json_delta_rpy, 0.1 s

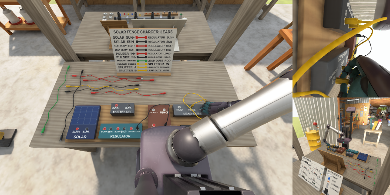R 337 -221 913, 68 40 -61, -51 86 0, 0, tips 11 38 104, 18 58 109, 6 45 62, -10 43 55, -22 42 51. Base. Head 0 62. Camera 5 153 1642, 47 0 -88, 0 -100 0

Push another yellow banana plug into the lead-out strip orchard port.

{"arm": {"position": {"x": 1.3, "y": 0.8, "z": -0.2}}}
